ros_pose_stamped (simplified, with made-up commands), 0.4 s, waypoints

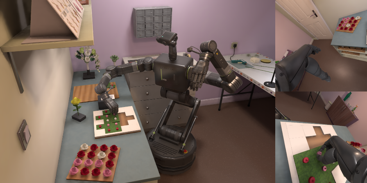R 516 -262 39, -1 0 -100, 4 100 0, 4, tips 15 33 124, 16 60 125, 7 45 63, -10 42 56, -22 42 51. L 453 330 420, 0 0 -100, -100 0 0, 96, tips 15 12 123, 21 -106 124, 4 -106 125, -13 -107 122, -28 -104 102. Base. Camera 1548 667 973, -73 -50 -48, -55 83 -3
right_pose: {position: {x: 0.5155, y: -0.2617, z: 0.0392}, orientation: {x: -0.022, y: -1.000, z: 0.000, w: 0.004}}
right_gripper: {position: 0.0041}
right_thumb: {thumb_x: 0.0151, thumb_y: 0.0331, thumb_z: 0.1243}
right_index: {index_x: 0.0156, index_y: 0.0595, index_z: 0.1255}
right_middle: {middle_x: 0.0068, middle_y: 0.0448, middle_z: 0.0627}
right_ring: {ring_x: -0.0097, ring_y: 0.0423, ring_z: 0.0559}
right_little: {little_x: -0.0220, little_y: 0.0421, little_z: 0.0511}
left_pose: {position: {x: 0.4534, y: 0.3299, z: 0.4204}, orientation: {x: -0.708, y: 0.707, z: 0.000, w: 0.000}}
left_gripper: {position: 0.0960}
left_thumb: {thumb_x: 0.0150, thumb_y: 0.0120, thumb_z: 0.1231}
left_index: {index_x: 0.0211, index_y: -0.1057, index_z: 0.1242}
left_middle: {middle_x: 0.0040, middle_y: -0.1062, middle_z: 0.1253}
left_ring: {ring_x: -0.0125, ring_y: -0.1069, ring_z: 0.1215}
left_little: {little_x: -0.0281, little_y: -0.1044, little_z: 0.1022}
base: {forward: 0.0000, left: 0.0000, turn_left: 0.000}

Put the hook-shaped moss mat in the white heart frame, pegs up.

right_pose: {position: {x: 0.5159, y: -0.2618, z: 0.0319}, orientation: {x: -0.022, y: -1.000, z: 0.000, w: 0.003}}
right_gripper: {position: 0.0035}
right_thumb: {thumb_x: 0.0150, thumb_y: 0.0318, thumb_z: 0.1243}
right_index: {index_x: 0.0157, index_y: 0.0604, index_z: 0.1254}
right_middle: {middle_x: 0.0068, middle_y: 0.0448, middle_z: 0.0625}
right_ring: {ring_x: -0.0098, ring_y: 0.0424, ring_z: 0.0556}
right_little: {little_x: -0.0215, little_y: 0.0414, little_z: 0.0512}
left_pose: {position: {x: 0.4534, y: 0.3298, z: 0.4204}, orientation: {x: -0.708, y: 0.707, z: 0.000, w: 0.001}}
